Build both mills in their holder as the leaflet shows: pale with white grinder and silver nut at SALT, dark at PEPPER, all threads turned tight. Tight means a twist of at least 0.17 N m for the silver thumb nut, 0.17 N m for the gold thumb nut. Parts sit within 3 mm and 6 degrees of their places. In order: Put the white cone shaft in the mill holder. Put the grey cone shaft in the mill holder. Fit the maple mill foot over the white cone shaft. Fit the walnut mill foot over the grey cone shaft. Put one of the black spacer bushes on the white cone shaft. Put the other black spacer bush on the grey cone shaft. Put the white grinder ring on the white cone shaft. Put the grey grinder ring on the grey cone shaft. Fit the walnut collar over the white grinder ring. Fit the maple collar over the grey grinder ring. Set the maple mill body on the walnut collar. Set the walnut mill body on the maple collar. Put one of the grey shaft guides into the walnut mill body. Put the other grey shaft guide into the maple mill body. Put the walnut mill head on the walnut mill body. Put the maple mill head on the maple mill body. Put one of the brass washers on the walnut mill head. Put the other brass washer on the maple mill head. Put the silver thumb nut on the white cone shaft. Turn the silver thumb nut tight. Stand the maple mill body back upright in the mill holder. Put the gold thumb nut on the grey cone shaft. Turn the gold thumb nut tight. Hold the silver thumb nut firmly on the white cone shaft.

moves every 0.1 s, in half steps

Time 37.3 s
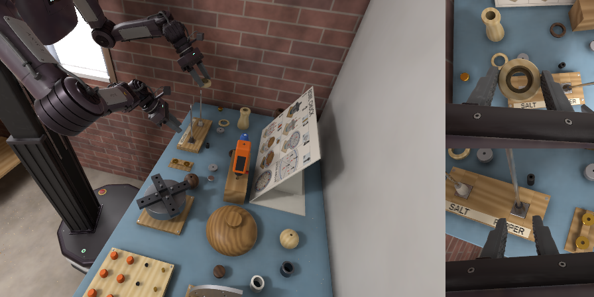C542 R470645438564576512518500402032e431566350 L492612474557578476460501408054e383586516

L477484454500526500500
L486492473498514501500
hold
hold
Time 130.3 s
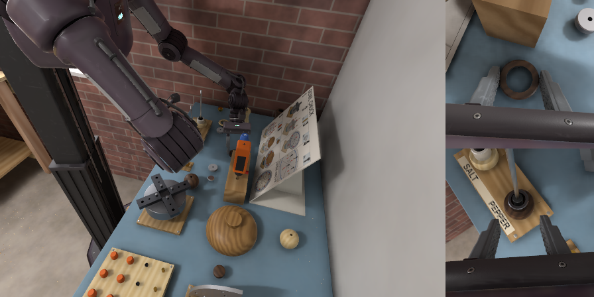C542 R474647432543579544572500431050e483571333 L527666427501579438400500498051e460579479

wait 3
L496496501
hold
L497498500
hold
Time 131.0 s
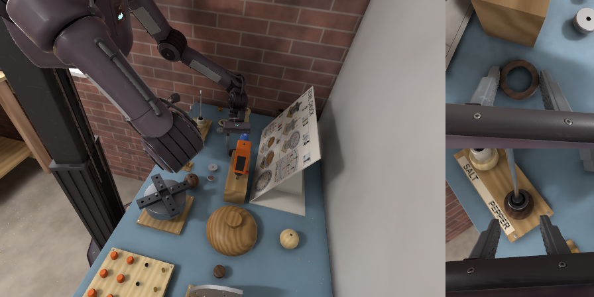C542 R474647432543579544572500431050e483571333 L527666427501579438400500498051e459579479

hold
L496480501
L492460503500496500500
L481446518500486500500
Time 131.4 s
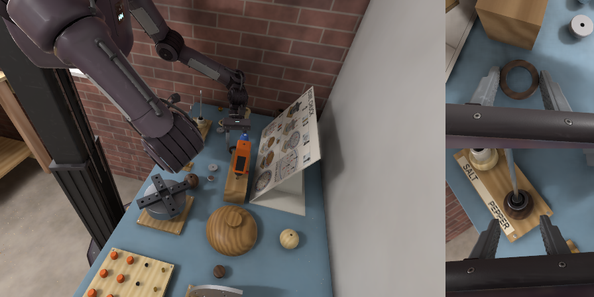C542 R474647432543579544572500431050e483571333 L526660428503579439400500495051e456581481

L466438531500476500500
L455432543498468501500
L453430547498464501500e398514531
L452432550500464500500e400508524
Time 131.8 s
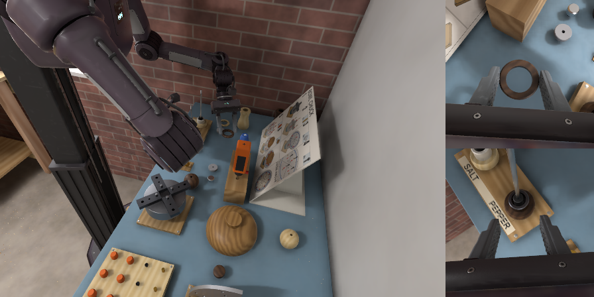C542 R474647432543579544572500431050e484571333 L517645438518579442404500470051e435585490

L454432548500464500500
L454432548497464500500
L454432551497464500500e412478533
L454432551500464500500e418466541
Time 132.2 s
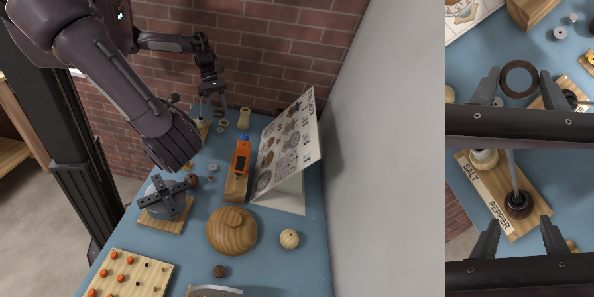C542 R474647432543579544572500431050e483571333 L507630450534579449416500445051e413583496

L452432550500464500500
L452434550498464501500
L452438550498464501500
L452452550500464500500
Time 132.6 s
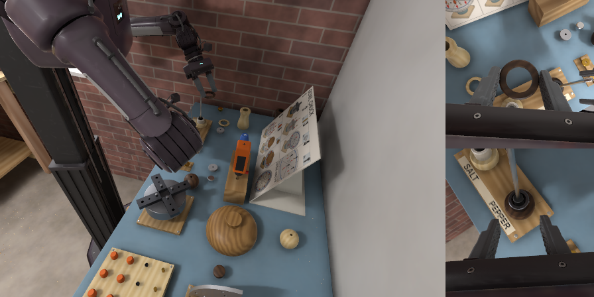C542 R474647432543579544572500431050e483571333 L497616461546579459434500425051e395575500

L455464550500464500500
L460478543500470500500e432478461
L469488532500476500500e449492451
L483494518502486499500e473500465
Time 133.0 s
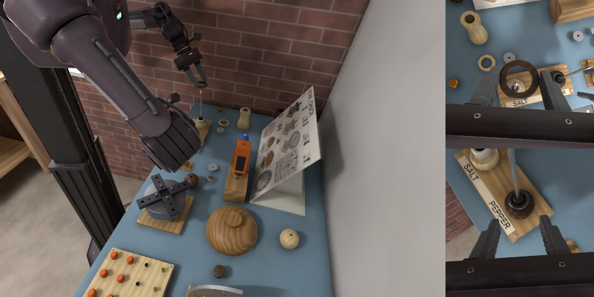C542 R474647432543579544572500431050e483571333 L489612470554579470452500413051e379570492

Le493502488
L499500498
hold
L497502500
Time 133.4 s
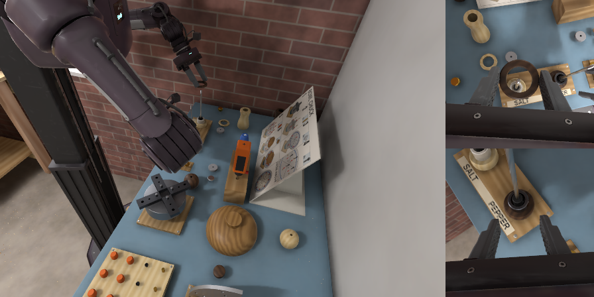C542 R474647432543579544572500431050e483571332 L489612470554579471452500412051e378570490

L498516497
L501536494498500501500
L502560496
L500580497
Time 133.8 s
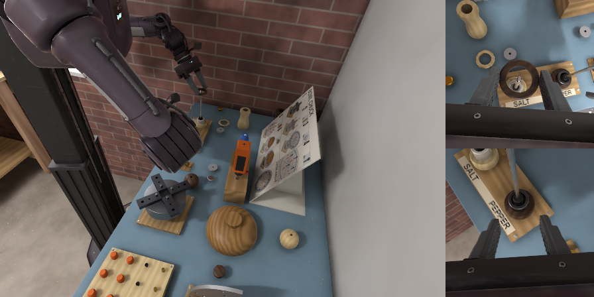C542 R474647432543579544572500431050e483571333 L490622470554579470452499412051e378571487

L499590498
L496592498
L496592498
L499586498
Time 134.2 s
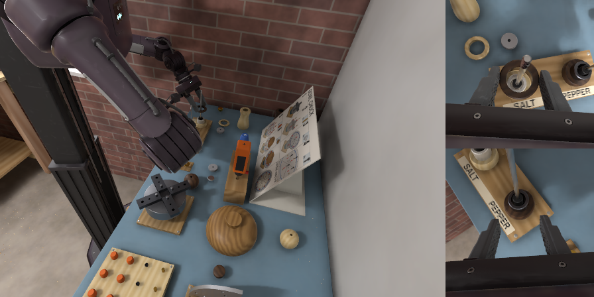C542 R474647432543579544572500431050e483571333 L489644470553579470452499412051e378574481

L499566498
L499546498
L498530497
L496520498
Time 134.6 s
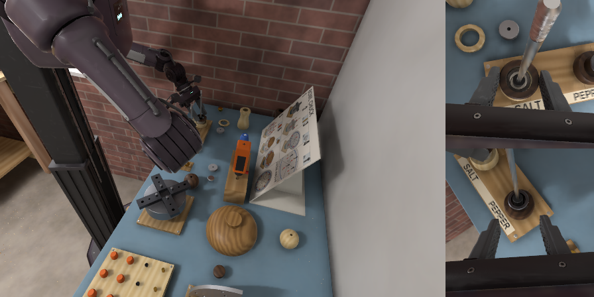C542 R474647432543579544572500431050e483571332 L489653470554579470452500412051e380576480

L497516500
L499516498
L500514497
L499512498
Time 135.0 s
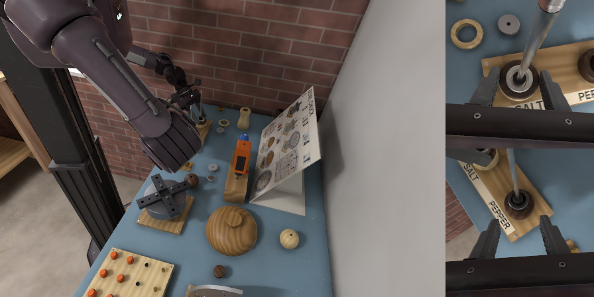C542 R474647432543579544572500431050e483571333 L489657470554579470452499412051e381577480

hold
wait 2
L499502498500500500519
hold
hold
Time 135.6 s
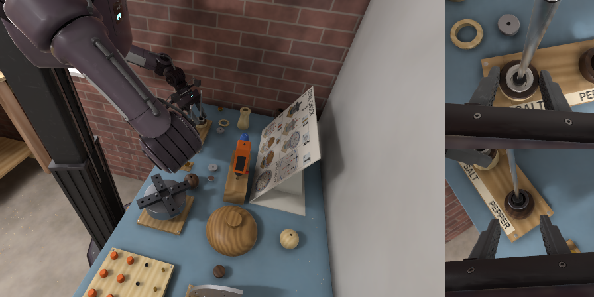C542 R474647432543579544572500431050e483571333 L489657470554578470452500412051e381577479

hold
L499498498
Le501502492
L490492503
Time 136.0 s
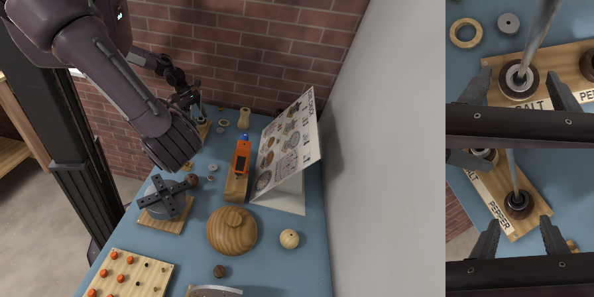C542 R474647432543579544572500431050e483571332 L489658470554579470452500412070e381577479

L479480509
L465464517
L451450525
L460434526
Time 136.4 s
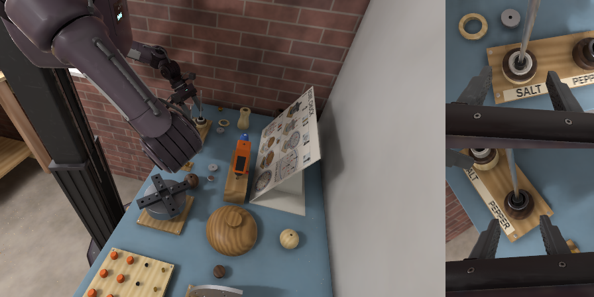C542 R474647432543579544572500431050e483571333 L482650474554579470452500412070e375572480

L486418521
L511406514
L526402510
L530402510
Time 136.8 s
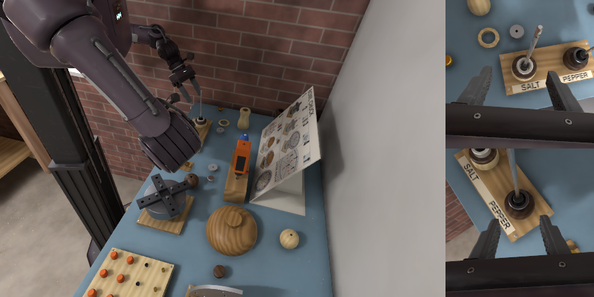C542 R474647432543579544572500431050e483571332 L483630478554579470452500412070e372567486

L532404508
L540426512
L555464518500500500500
L557512519
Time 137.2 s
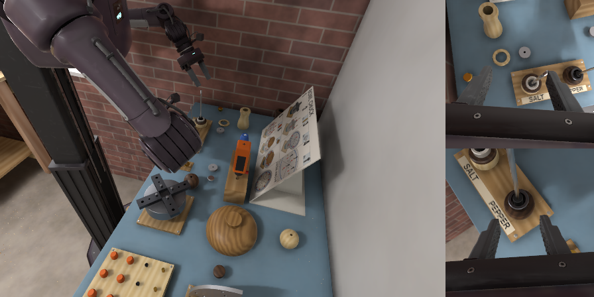C542 R474647432543579544572500431050e483571332 L493615481554579470452500412070e382569498

L544558514
L529586508
L522596506
L521598504
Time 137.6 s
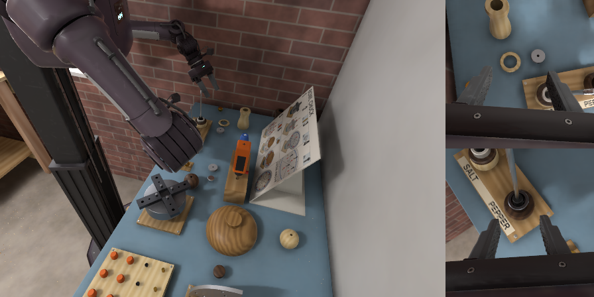C542 R474647432543579544572500431050e483571333 L501632485554579470452499412070e390574498

L521598504
L519586505
L512564503
L506538501
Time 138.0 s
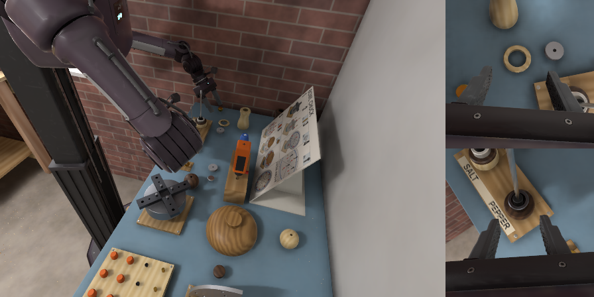C542 R474647432543579544572500431050e483571333 L506651486554579470452499412070e396578495

hold
L498500497
hold
hold
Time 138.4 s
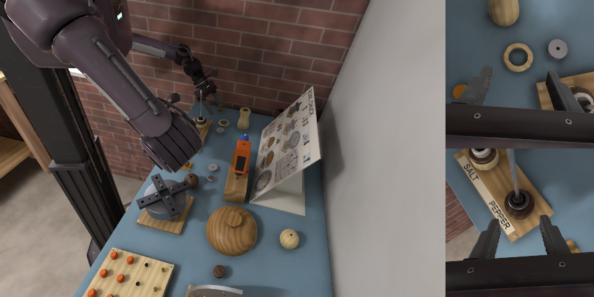C542 R474647432543579544572500431050e483571333 L506653486554579470452500412070e397579495

hold
hold
L500498497
L500498497
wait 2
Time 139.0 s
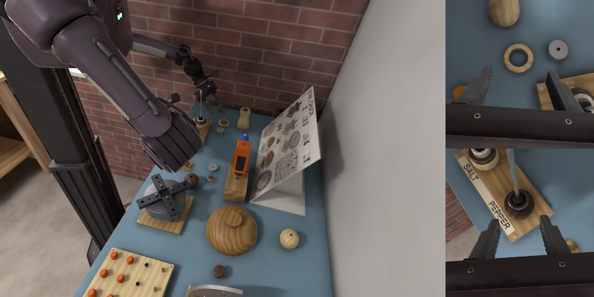C542 R474647432543579544572500431050e483571333 L507653486554579470452500412070e397579495

L509512493
L522528486
L532540480
L537544479
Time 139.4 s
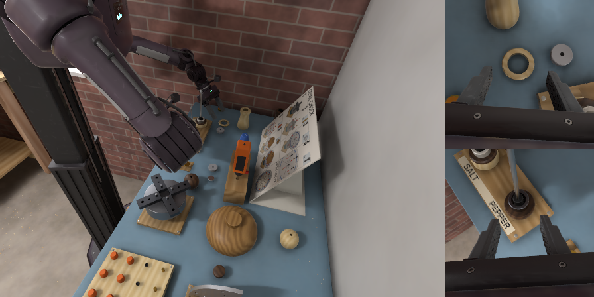C542 R474647432543579544572500431050e483571333 L511659484554579470452499412070e402582493

L531536481
L520524487502500499494
L509514493
L504508495
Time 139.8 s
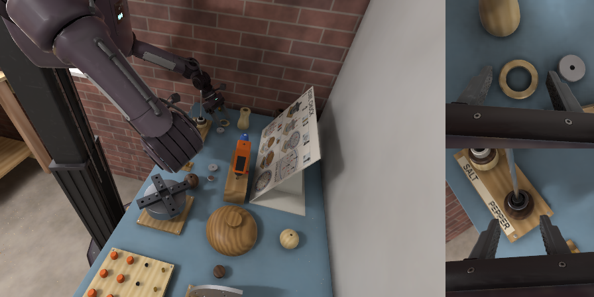C542 R474647432543579544572500431050e483571333 L517665481554579470452500412070e408584491

hold
L500500497500500500494
hold
L499498498500500500494
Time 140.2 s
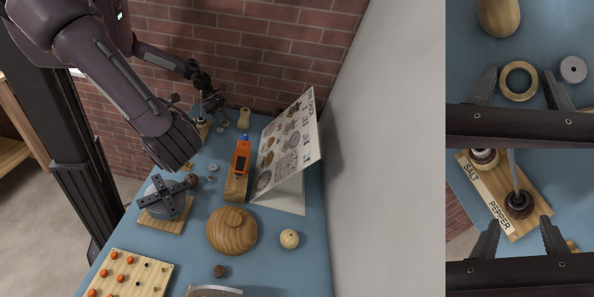C542 R474647432543579544572500431050e483571333 L517666481554579470452500412058e409584491

hold
L497498500500500500494
hold
L498498497500500500494
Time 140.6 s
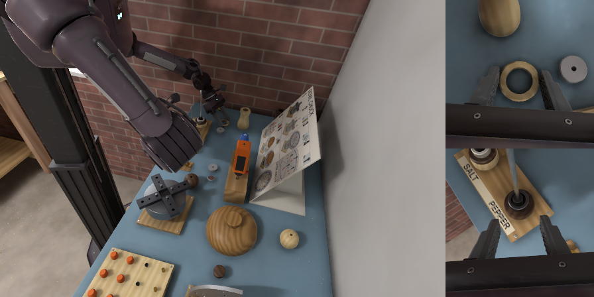C542 R474647432543579544572500431050e483571333 L517666481554579470452500412051e409584491

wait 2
L499498498
R504492492500502500500 L499488498e499502496
R512482483502504499500e510486487 L499470498e493500498
R526466472503508498500e518474474 L496446495
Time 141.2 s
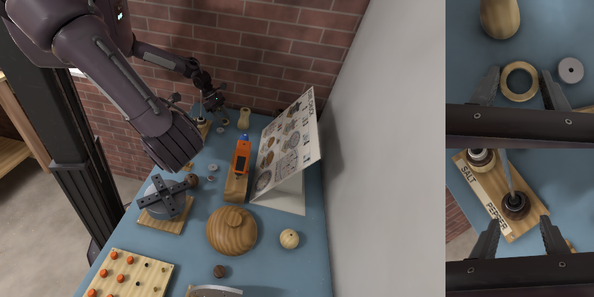C542 R475645431544578544571500430050e485569331 L517663481554579470452500412051e408584491

R543452457503512498500e516466455 L494424492
R551440448503514498500e510460441 L491408485500504500500
R553436444502514496500e503458435 L491398482
R556436444502514496500e496456432 L486398475500506500500
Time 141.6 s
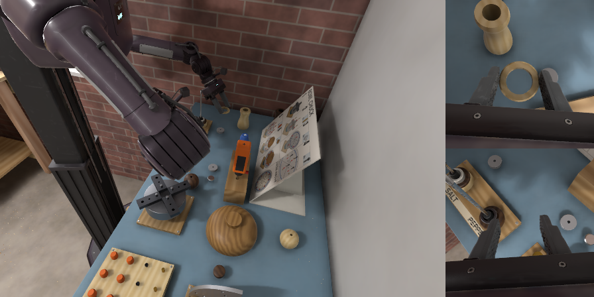C542 R486633420549577541564500423050e487561319 L516644478554579470451500413051e403582493

R556436444502516496500e487458431 L477404464500508500500
R556436444502516496500e476462430 L472412451500510500500
R556436444502516496500e466462427 L463424435500514500500
R556436444503516498500e455464429 L456438423500516500500
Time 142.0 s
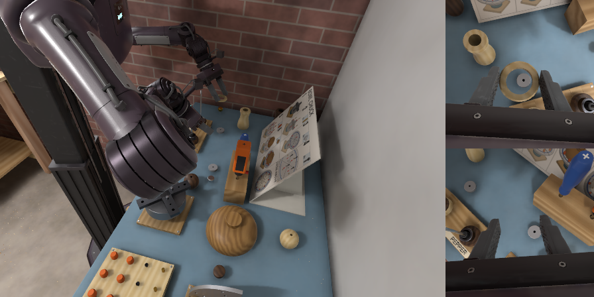C542 R499618408556575536554500416050e482552304 L510624468551579466444501417051e399580495

R554438446503516498500 L449450415498518501500
R554442443502516496500 L447458412498520501500
R557444440502516496500 L447460409500520500500
R562450437502516496500 L447464412500520500500
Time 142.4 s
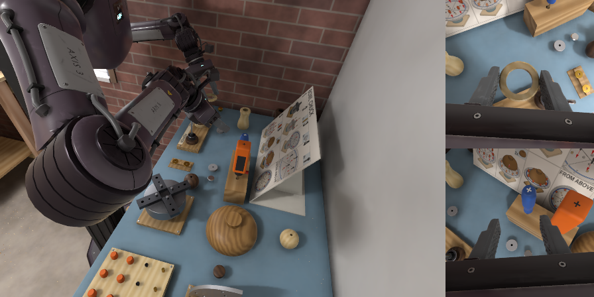C542 R512605395562573530544500410050e471545291 L498614448546579459433500426051e397579495

R565458434500516497500 L446468410500520500500
R568466435500518497500 L446474408500520500500e507498509
R567472433501520494500 L446478408497520500500e512500509
R569476432501520494500 L443482410497520500500e510510487
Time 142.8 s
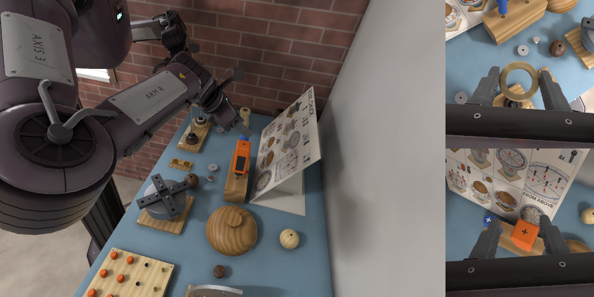C542 R527597380567570522531500405050e466538286 L487608428539579453423500437051e398579495

R570476430501520494500 L443484410500520500500e508518471
R567478430502518496500 L452488421500518500500e508516468
R566480431502518496500 L465492441500512500500e506514475
R557480443499516496500 L477496467500508500500e503508485
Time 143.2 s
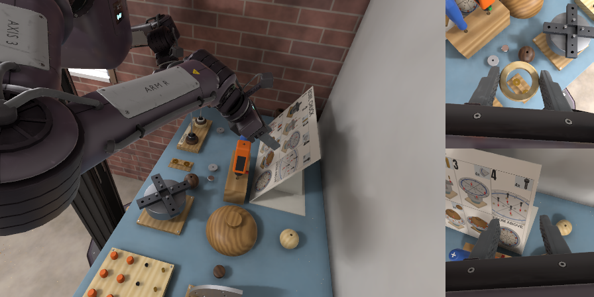C542 R543592364572568513517501401050e463533283 L477606411533579448415500447051e398582489

R541486461498512497500 L489498489e502504493
R522490480500508497500 Le502502499
R506494495
hold
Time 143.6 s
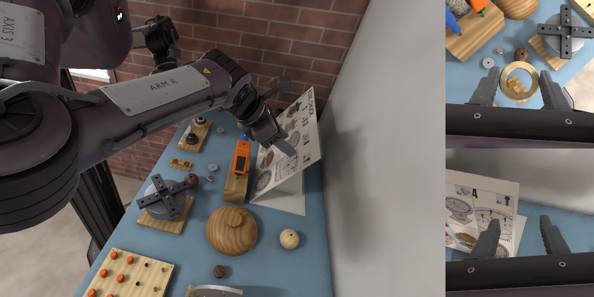C542 R550590358574567508511500401050e463532282 L476605409532579448414500448051e398582489

hold
hold
hold
R497500502
